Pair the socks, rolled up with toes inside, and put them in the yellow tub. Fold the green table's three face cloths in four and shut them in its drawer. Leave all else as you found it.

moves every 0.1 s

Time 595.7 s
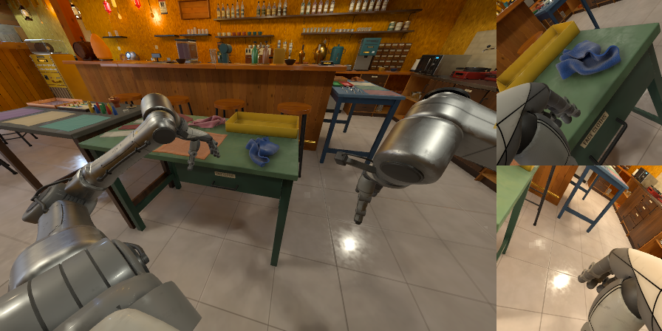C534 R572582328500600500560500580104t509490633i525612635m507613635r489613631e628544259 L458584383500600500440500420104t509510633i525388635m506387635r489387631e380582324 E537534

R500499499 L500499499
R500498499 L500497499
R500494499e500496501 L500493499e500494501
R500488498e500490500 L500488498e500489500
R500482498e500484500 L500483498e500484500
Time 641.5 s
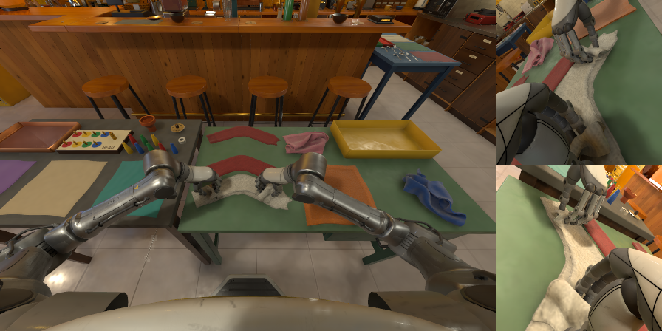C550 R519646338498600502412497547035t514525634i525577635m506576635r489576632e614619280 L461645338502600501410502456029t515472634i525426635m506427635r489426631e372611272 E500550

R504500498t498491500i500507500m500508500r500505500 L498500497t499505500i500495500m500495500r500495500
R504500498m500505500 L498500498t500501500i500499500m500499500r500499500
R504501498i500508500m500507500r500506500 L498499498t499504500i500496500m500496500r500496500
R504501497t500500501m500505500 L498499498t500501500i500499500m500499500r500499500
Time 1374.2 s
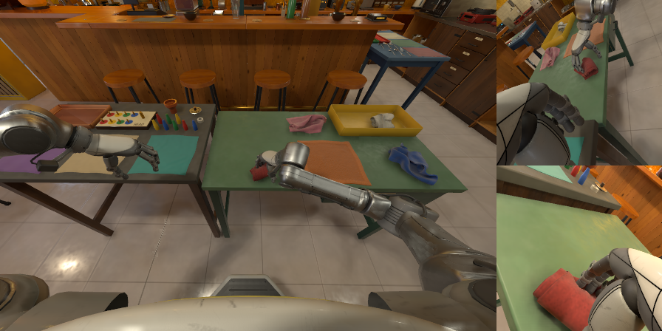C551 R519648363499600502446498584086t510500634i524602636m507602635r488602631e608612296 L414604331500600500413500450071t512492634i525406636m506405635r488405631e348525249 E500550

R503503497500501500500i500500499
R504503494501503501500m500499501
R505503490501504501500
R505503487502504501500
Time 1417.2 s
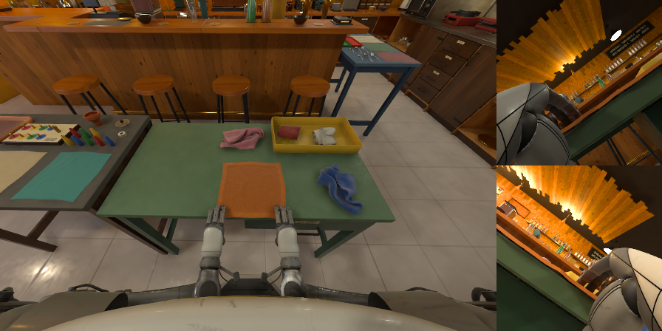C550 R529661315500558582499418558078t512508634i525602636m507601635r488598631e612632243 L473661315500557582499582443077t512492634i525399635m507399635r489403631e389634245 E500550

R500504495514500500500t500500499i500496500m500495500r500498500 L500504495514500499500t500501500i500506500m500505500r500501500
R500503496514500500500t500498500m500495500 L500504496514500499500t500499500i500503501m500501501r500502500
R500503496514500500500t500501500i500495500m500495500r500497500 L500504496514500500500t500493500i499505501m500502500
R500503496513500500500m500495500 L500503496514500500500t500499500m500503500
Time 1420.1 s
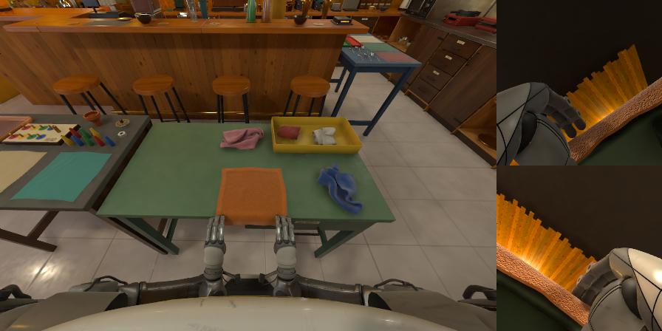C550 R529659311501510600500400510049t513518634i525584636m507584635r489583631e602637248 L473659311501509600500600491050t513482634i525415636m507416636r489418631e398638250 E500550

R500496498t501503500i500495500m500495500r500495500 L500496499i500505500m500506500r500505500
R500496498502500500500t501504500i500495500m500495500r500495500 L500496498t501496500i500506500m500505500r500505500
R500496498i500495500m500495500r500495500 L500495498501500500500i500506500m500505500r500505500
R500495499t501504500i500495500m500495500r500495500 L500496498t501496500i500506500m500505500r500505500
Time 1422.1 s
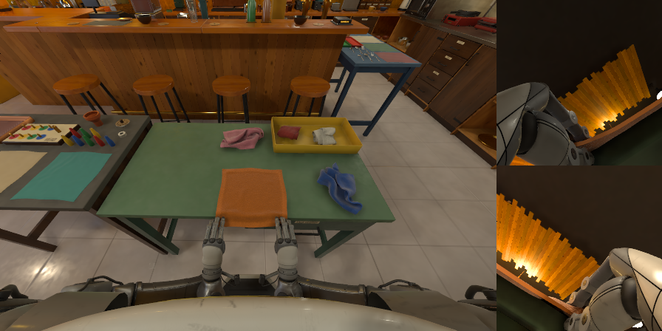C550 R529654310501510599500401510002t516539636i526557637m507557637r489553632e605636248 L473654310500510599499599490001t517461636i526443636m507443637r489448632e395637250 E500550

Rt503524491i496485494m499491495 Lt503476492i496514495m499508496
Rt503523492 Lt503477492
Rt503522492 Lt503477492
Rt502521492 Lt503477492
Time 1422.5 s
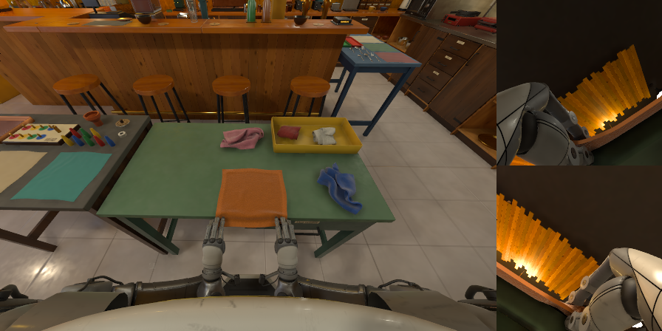C550 R529654310501510599500401510000t517541635i528556636m507558637r489552631e605636248 L473654311501510599499599490000t517460636i526443636m507443636r489449632e395637250 E500550

Rt502521492 Lt503477492
Rt502521492 L500499500t503477492
R500500500499500500500t502521492 L500499500499500500500t503477492
R500498500497500500500t502521492 L500497500497500500500t503477492
R500496501494499500500t502521492 L500495500494500500500t503477492
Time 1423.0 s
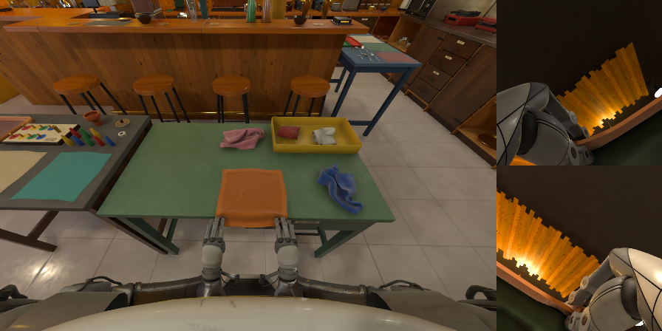C550 R529654310501513599500401513000t517541635i527556636m507557637r489552631e605636247 L473654311500513599499599487000t517460636i526444636m507443636r489449632e395637250 E500550

R500494501491499500500t502522492 L500493500491500499500t503477492
R500492501489500500500t502522492 L500491501489500499500t503477492
R500490502486500500500t502521492 L500489502487500500500t503477492
R500488504485500500500t502521492 L500488503485500500500t503477492
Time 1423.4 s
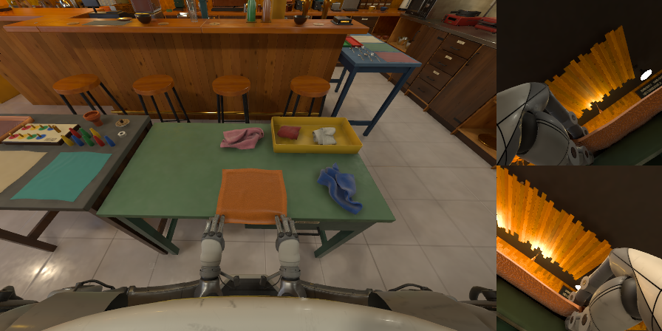C550 R529651311500531595500405531000t517541635i527555636m507557637r489551631e610634245 L473651311500530595500595470000t517460636i526444636m507443636r489449632e391635247 E500550

R500487504484500500500t502521493 L500487504484499500500t503477492
R501487504484500500500t502522492 L500486504484499500500t503477492
R501486506485500500500t502521492e509494500 L500486505485500500500t503477492
R500486506485500500500t502521492 L499487506485500500500t503477492
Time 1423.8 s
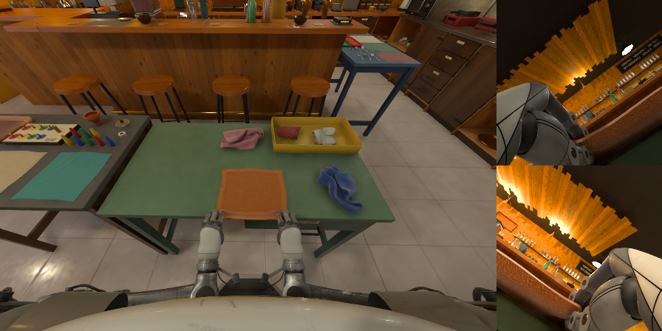C550 R529647314500551586500414551000t517541635i527555636m507557637r489551631e614631243 L473646314500552586500586448000t517460636i526444636m507443636r489449632e388633245 E500550

R500486507484500500500t502521492 L499486507485500500500t503477492e497497502
R500486508484500500500t502521492 L500485508484500500500t503477492e499499505
R500486509485500500500t502521492 L500485509484500500500t503477492
R500487510485500500500t502521492 L500486511485500500500t503477492
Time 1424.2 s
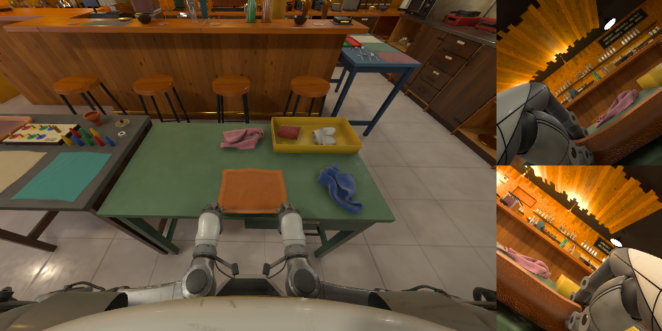C550 R529642317500570571500429570000t517541635i527555636m507557637r489551631e614631244 L473642317500570571500571430000t517460636i526444636m507443636r489449632e387633246 E500550

R500487510485500500500t502521492 L500486511485500500500t503477492
R500487511484500500500t502521492e493503515 L500487511484500500500t503477492
R500488511484500500500t502521492e491503520 L501487511484500500500t503477492
R501488512484500500500t502522492e489504523 L501488512484500500500t503477492
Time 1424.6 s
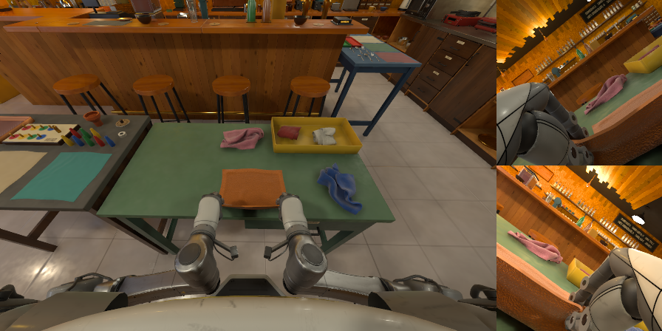C550 R529638321500585553500447585000t517541635i527555636m507557637r489551631e611632249 L473637321500585553500553415000t517460636i526444636m507444636r489449632e391634251 E500550

R500488512484500500500t502522492e486505525 L500488513485499500500t503477491
R500488512484500500500t502522492e485503528 L500488513484499500500t503477491
R500489513485501500500t502522492e484501531 L500489513484500500500t503477491
R501490514484501500500t502522492 L500489514484500500500t503476492
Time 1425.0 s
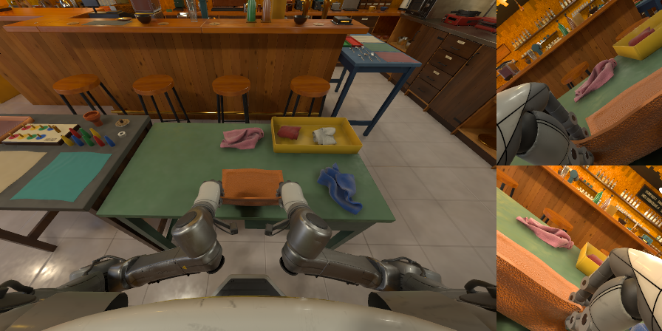C550 R529634326500594533500467594000t517541635i527555636m507557637r489551631e606633260 L473634326501595532500532405000t517461636i525445636m506444636r489449632e399636261 E500550

R500491515484500499500t502522492 L500491516485500500500t503476492e517497534
R500492516484500499500t502522492 L501492516484500500500t503476492e517495534
R500493517484500500500t502522492 L500493517484500501500t503476491
R500494518484500500500t502522492 L500493518484500501500t503476491
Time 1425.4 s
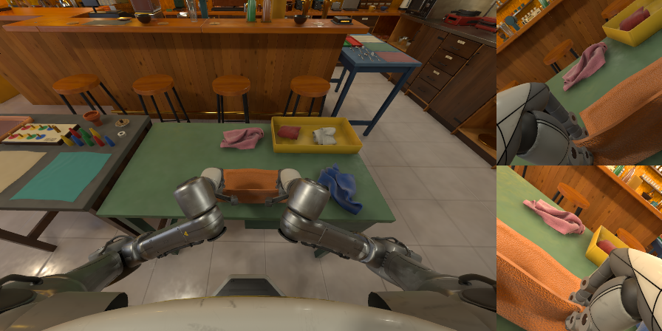C551 R529632332500600509500491600000t517541635i527555636m507557636r489551631e599632273 L474631332500600510500510400000t517460636i525445636m507444636r489449632e406634274 E500550

R500495518484500500500t502522492 L501495520485500500500t503476491e511488533
R501495519484500500500t502522492 L501496520484500500500t503476491e495475541
R500497520485500500500t502522492e495483532 L500497521484500500500t503476492e486466544
R500500521485500499500t502522492e505475535 L499499522484500500500t503476491e488467538
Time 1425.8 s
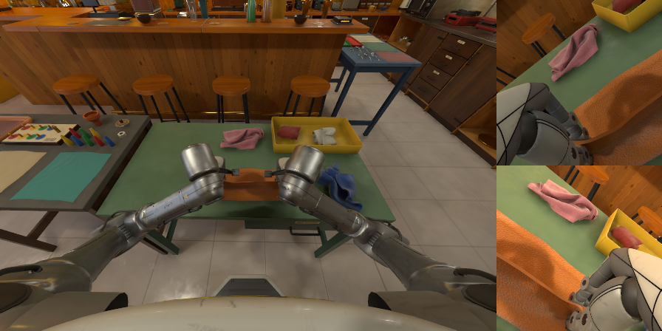C551 R529631339500599487500513599000t517541635i527555636m507557636r489551631e594628285 L474630340500599486500486401000t517461636i525445636m506444636r489449632e406625290 E500550

R501503521484500499500t502522492e505476531 L500503522484500500500t503476491e493473531
R501506521484500500500t502522492e501480526 L501506522484500500500t503476491e495475526
R501509521484500501500t502522492e501481523 L501509521485500499500t503476491e496476524
R501511521485500501500t502522492e504478523 L500511521485500499500t503476491e496477522
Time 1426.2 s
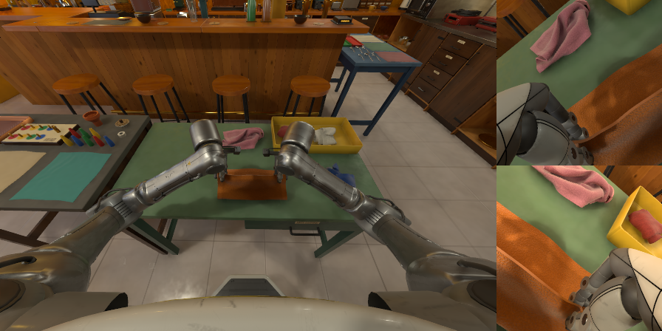C551 R530634347500593463500537593000t517541635i527555636m507556636r489551631e595619296 L474633348500593464500464407000t517461636i525445636m506444636r489449632e404615301 E500550

R501511520487500501500t502522492e504477522 L500513520486500499500t503476491e497477520
R501512519488500500500t502522492e503477521 L500513519487500500500t503476491e499477519
R500513518489501500500t502522492e502478520 L500514518489500500500t503476491e501478518
R500514517489501500500t502522492e500478519 L500515518490500500500t503476491e502479518
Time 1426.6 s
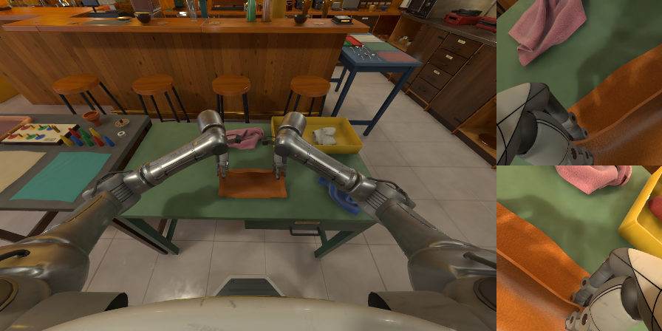C551 R530639354500585447500553585000t517541635i527555636m507556636r489551631e597609305 L474639355500585447500447415000t516461636i525445636m506444636r489449632e403605309 E500550

R501514517489500501500t502522492e498479519 L500516518490500500500t503476491e504479518
R501514516490500501500t502522492e496479518 L500515517490499499500t503476491e508481516
R501512515492500500500t502522492e496479517 L500512516492499499500t503476491
R501509512495500500500t502522492e495483514 L500509513494500500500t503476491
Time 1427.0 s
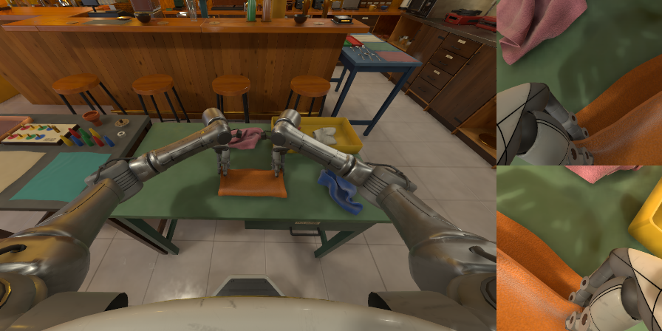C551 R530645360501576435500565576000t517541635i527555636m507556636r489551631e596601312 L475645362501576435500435424000t516461636i525446636m506445636r489449632e406598315 E500550

R501507508497500500500t502522492e495491509 L500507508496500500500t503476491
R500504505498501500500t502522492 L500504505498500500500t503476491
R500501502t502522492 Lt503476491
R500499500500500500500t502522492 Lt503475491
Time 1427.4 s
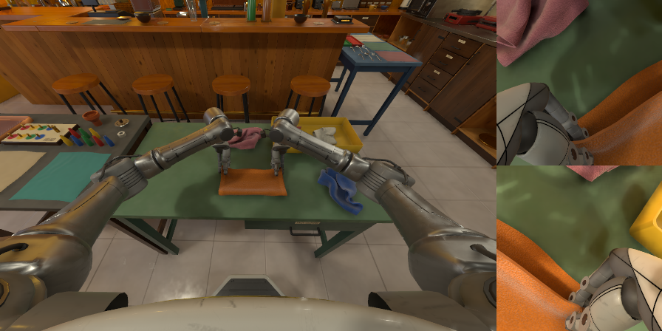C551 R530647363500574433500567574000t517541635i527555636m507556636r489551631e594598315 L475646364500574433500433426000t516461636i525446636m506445636r489449632e409597317 E500550

Rt502522492 Lt503475491
Rt502522492 Lt503475491
Rt502522492 Lt503476491
Rt502522492 Lt503476491
Rt502522492 L499500499t503475491
Rt502522492 Lt503475491
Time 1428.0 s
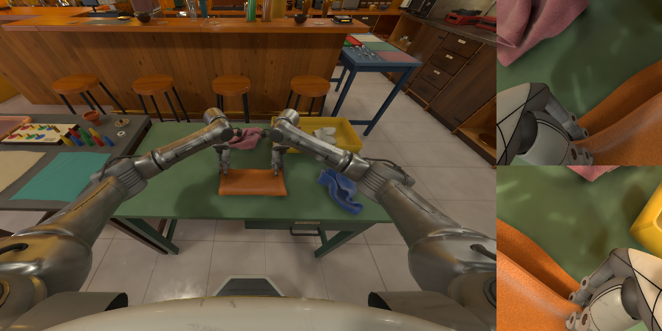C551 R530647363500574433500567574000t517541635i527555636m507556636r489551631e594598315 L474647364500574433500433426000t516461636i525446636m506445636r489449632e409597317 E500550

Rt502522492 Lt503475491
Rt502522492 Lt503476491
Rt502522492 Lt503476491
R500500499t502521492 Lt503476491
R500501501502500500500t502518494i496490496m499494497r500501500 L499500500502500500500t503479493i498509497m500505498r500498500
R500502504505500500500t501512497i497495498m499496498r500503500 L499501501504500500500t502486496i499504498m500502499r500497500
R500502504509500500500t500502499i499504500m500502499r500508500 L499501501508500500500t501496498i500493501m500497499r500492500
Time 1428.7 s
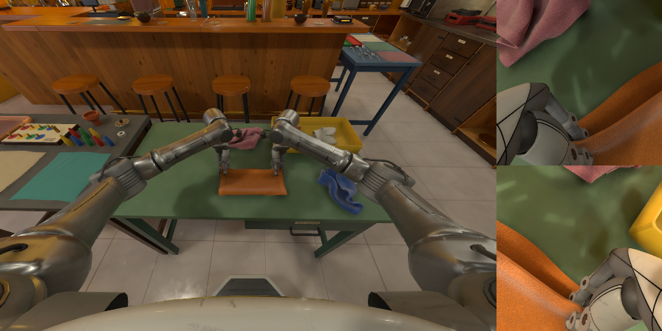C551 R530647364500576435500565576000t517541635i527555636m506556636r489552631e594598314 L474647365500576435500435424000t516462636i526446636m507445636r489447631e408598316 E500550

R500502502512500500500t501503499i498501499m500500499r500504500 L500501501511500500500t501493499i499497500m500500499r500497500
R500500501513500500500t500500499i498503499m500503499r500506500 L501500500514500500500t501495498i500494499m500497499r500495500
R500499501514500500500t500501499i498500498m500501499r500501500 L500500500514500500500t501493498i501493500m500499500r500499500
R499499500514500501500t500498499i498504498m500504499r500504500 L500500501514500500500t501497498i500490498m499496500r500496500
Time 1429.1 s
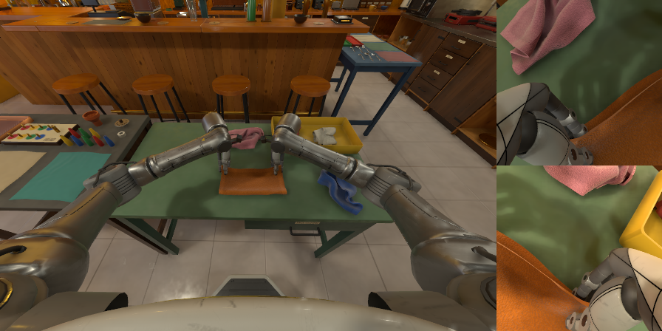C551 R530648366500587450500550587001t517542634i525560635m506559635r489559631e598601311 L474648366500586450500450414002t517459635i525440636m507440635r489441631e404600313 E500550

R499499500514500500500i499502499m500502500r500502500 L500500501514500500500t501497498i500495498m499499500r500499500
R500499500514501500500t499494500i499506500m500504501r500505500 L501500500514500500500t500502499i499496499m499496500r500496500
R500499500514500500500t499496500i501503501m500503500 L500499500514500500500t499504499i500501500m500496499r500496500
R500500499514500500500t499494500i501505501m500506500r500506500 L500500499514500500500t499509500i500499501m500494500r500493500
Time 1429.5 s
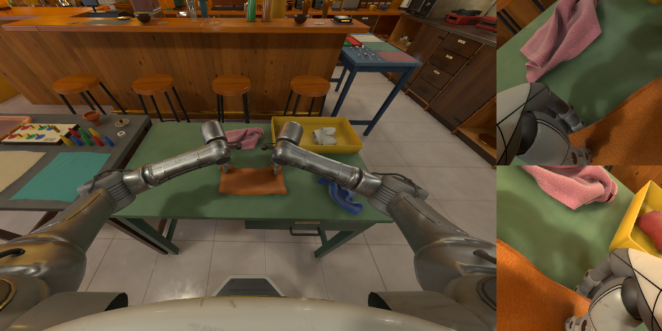C551 R530649367500595468500532595010t516537634i524565635m506563635r489564631e602604306 L474648368500595468500468405007t517459633i525434635m506436635r489438631e401603309 E500550

R499499500514500500500t500498500i501501501m500503500r500503500 L501499500514500500500t499506501i500500501m501497500r500496500
R499499500514500500500t499496500i500504500m500505500r500505500 L501500499514500500500t499507501i500496500m501496500r500494500
R499499500514500500500t500498500i500501500m500501500r500502500 L500499500514500500500t499503501i500498500m500499500r500497500
R500499500514500500500t499495500i500505500m500504500r500505500 L500499499513500500500t499505500i500495500m500496500r500495500e494506491
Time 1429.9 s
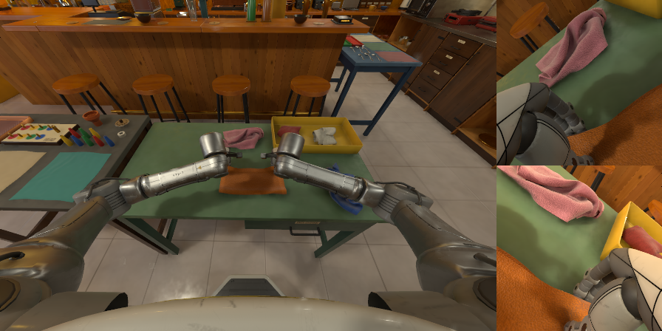C551 R530648368500599488500512599019t516533634i525568635m507568635r489569631e605607302 L475648369500599488500488401019t516467634i525432635m507431635r489431631e398607305 E500550

R499498499514500500500t500498500i500502500m500501500r500502500 L500498499513500500500t500501500i500499500m500499500r500499500
R500498499513500500500t499496500i500505500m500505500r500504500 L500498500514500500500t499504500i500496500m500496500r500496500
R500498500513500500500t500499500i500501500m500502500r500501500e504507490 L501499500514500500500t500501500i500499500m500499500r500499500
R499498500514500500500t499496500i500504500m500505500r500504500 L501498500514500500500t499504500i500496500m500496500r500496500
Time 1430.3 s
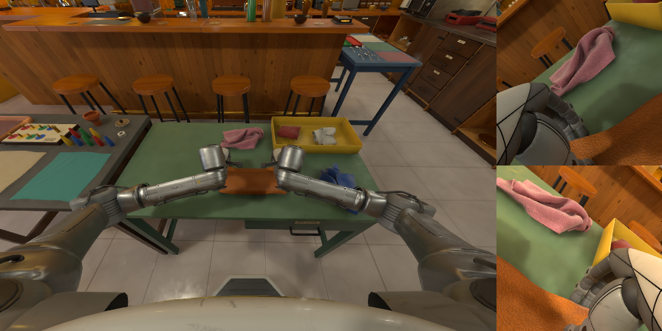C551 R530648369500600507500493600026t515530634i525572635m507572635r489572631e607611297 L475648370500600507500507400026t515471634i525428635m506428635r489427631e396610301 E500550

R499498500514500500500t499493500i500506500m500506500r500507500 L501498499513500500500t499506500i500493500m500493500r500494500
R500499499509500500500t498490500i500510500m500509500r500510500 L500498499509500500500t498510500i500490500m500490500r500490500
R500499499m500507500 L500499499504500500500i500492500m500492500
R500500500501500500500t499494500
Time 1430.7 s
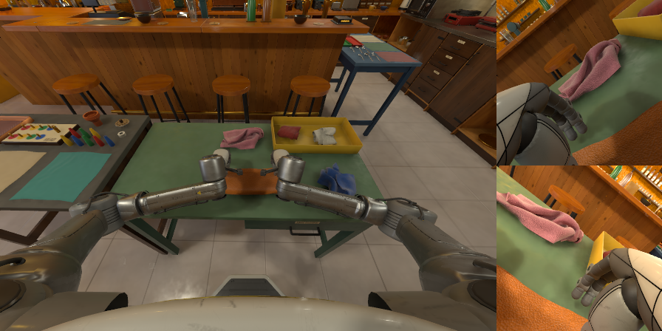C551 R529647370500598521500479598043t514521634i525581635m507581635r489582631e608613294 L475647371500598520500520402043t514479634i525419635m507419635r489418632e395613298 E500550

R500500499m500502500 Lt500503500
hold
Rt500497500 Lt500502500
Lt500502500
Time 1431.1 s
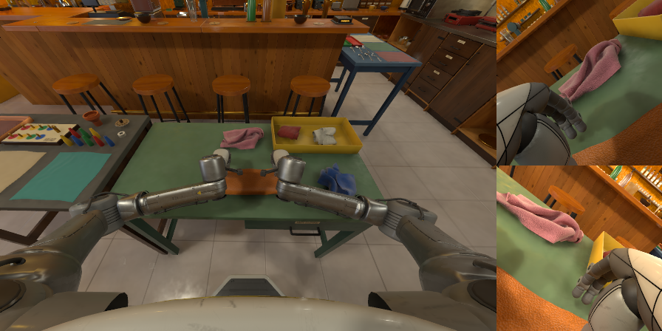C551 R529647370500598521500479598048t513518634i525582635m507583635r489583631e608613293 L475647371500598520500520402047t513481634i525418635m507417635r489417631e395613298 E500550

Rt500498501 Lt500502500
L500500499
R500500500
L500501499
L500502500
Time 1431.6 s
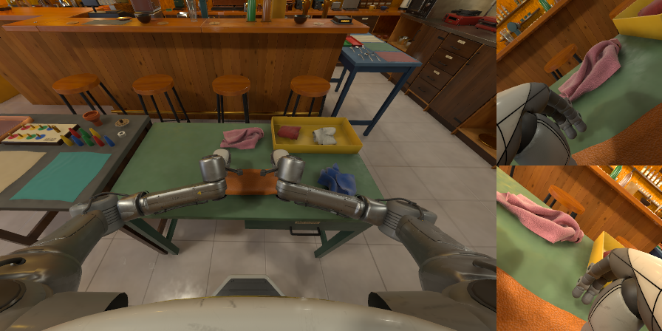C551 R529647370500598521500479598048t513518635i525582635m507583635r489583631e608613294 L475648371500598520500520402047t513481634i525418635m507417635r489417631e395613297 E500550

R500501499 L500502500
hold
Rt500500499 L500501499
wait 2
R500501500 L500501500
hold
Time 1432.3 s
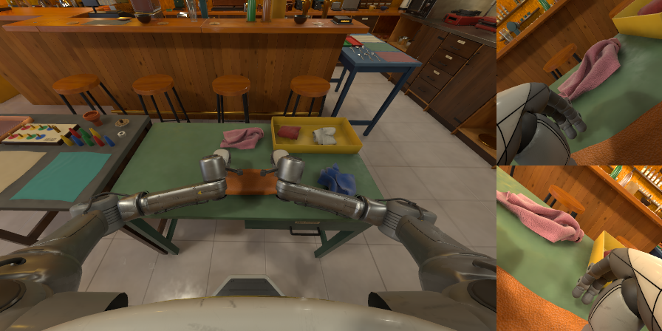C551 R529648371500598520500480598048t513518633i525582635m507583635r489583631e608613294 L475648371500598520500520402048t513481634i525418635m507417635r489417631e395613298 E500550

Rt500501501 Lt500501501
L500502499
R500501500
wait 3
R498501500 L497501498
R494501501501499500500 L494501495501500499500
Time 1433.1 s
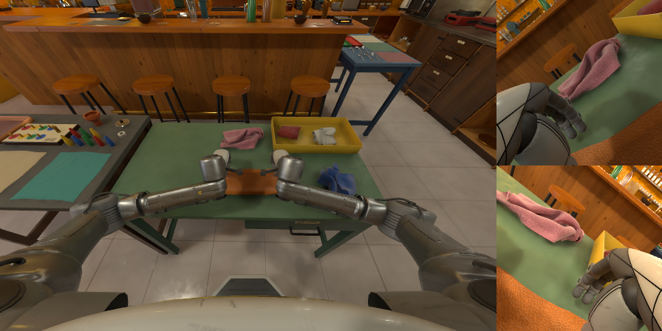C550 R529648371500598520500480598048t513519634i525582635m507583635r489583631e607614294 L475648371500598520500520402046t513480634i525418635m507417635r489417631e395613298 E500550

R489501503501497500500 L490502491502500499500t500502500
R485500504501496501500 L487503488502500500500
R481500505500495501500 L483503485502500500500t499504499
R478500506500494500500 L481504483502500500500t499506500
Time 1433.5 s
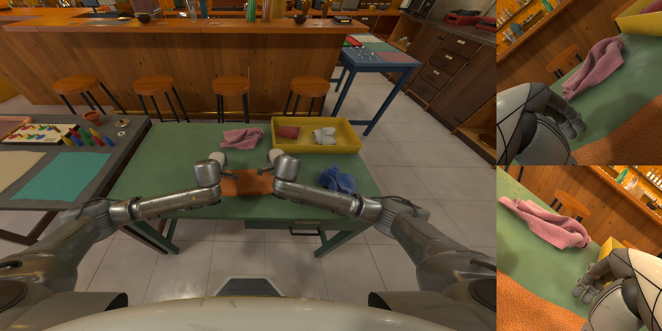C551 R524648372499598520495480598047t513519634i525582635m507583635r489583631e604614296 L470648367501598522500522402044t514478634i525418635m507417635r489417631e390613293 E500550

R475499506501494500500t500500499 L480504482502500500500
R474499506501494500500 L480504482502500500500t499508501
R475499506501494500500 L481505482502500501500
R475499506501494501500 L482506482502500501500t498510501
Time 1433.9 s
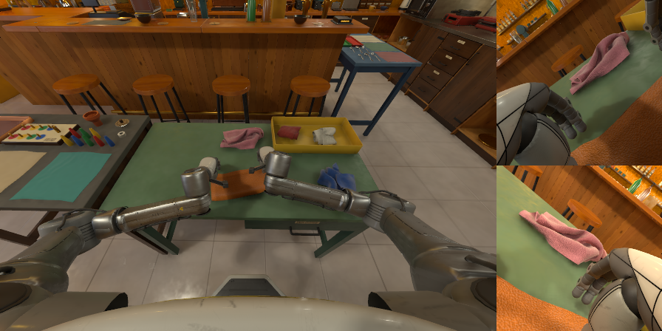C551 R514648375497598520487480597047t514520633i525582635m507583635r489583631e598614301 L463648360501597525500525403043t514476633i525418635m507417635r489417631e383613285 E500550

R474498506501494501500 L482506482t498511501
R474499506500495500500 L482506482502500500500t498513501
R474499505500495500500t500499501 L483506483502500500500t497515501
R475498505500495500500 L484506483502500500500t497516501
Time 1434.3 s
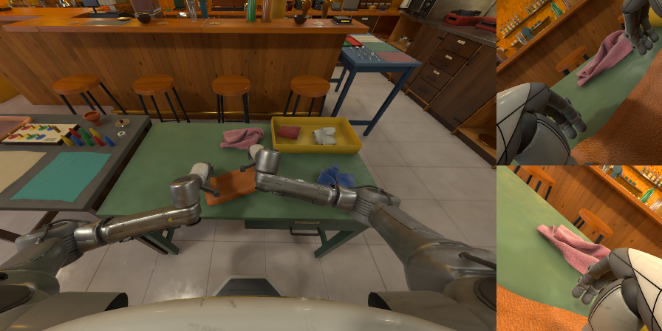C551 R503647378496598520479480596047t513519634i525582635m507583635r489583631e591613305 L457649354501596527500527404041t515475633i525418635m507417635r489417631e376613277 E500550

R475499504501494501500 L485506484t497518502
R475499504501494501500 L486507484502500501500t497519502
R475499504500495500500 L486507484502500501500t497520502
R474499504500495500500t500501500 L486507484t496521501
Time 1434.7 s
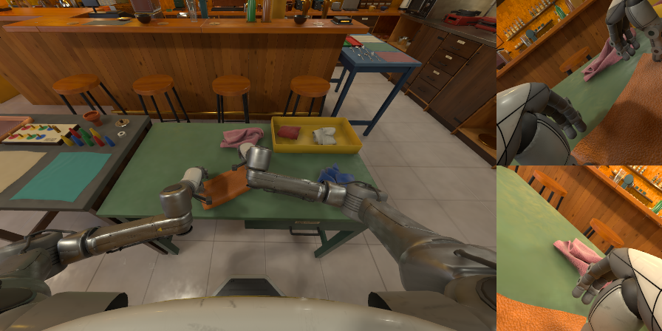C550 R493647380494598520472479594048t513518634i525582635m507583635r489583631e583613309 L451648349501595530500530405041t514475633i525418635m507417635r489417631e371612270 E500550

R474499503500495500500 L487508485502500500500t496523501
R475499503501495500500 L488508485t496524500
R474499502501495501500 L488508485502500501500t496525500
R475499502500495501500 L488508486t496526500
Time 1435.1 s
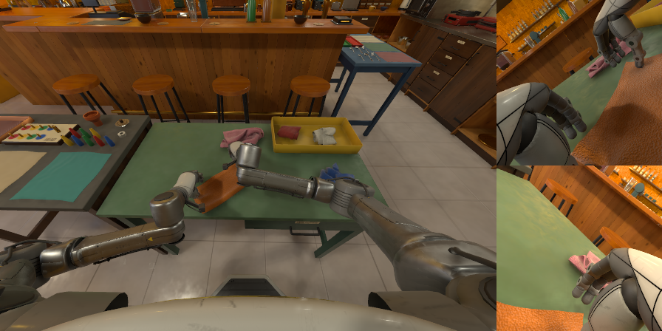C550 R482647381492598520465479591048t513519634i525582635m507583635r489583631e575612312 L447648343501595532500532405042t514476633i525418635m507417635r489417631e367610263 E500550

R475499502500495500500 L488508486502500501500t496526500
R474499501500495500500 L489507487t496527500
R474498501501495500500 L489508487502500500500t496527500
R474498501501495501500 L490508487t496527500
